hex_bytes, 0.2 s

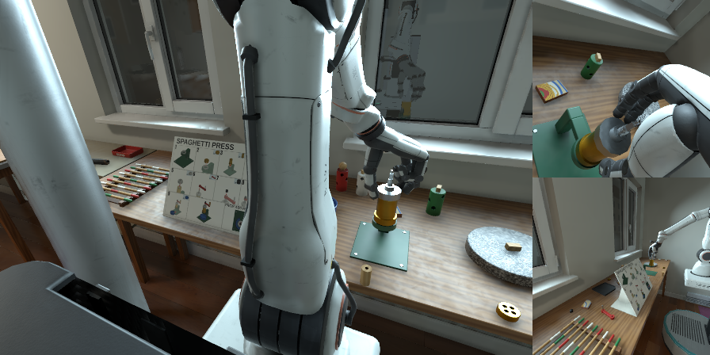R 297 389 644, 5 100 0, 97 -5 25, 66, tips 21 23 176, 33 110 178, 9 110 178, -14 57 94, -30 55 84. Base. Camera 1397, -3 46 89, 100 7 0

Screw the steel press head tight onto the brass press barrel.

7FA80380880183150C83A800800800800800800800800800800800800800800800800800800
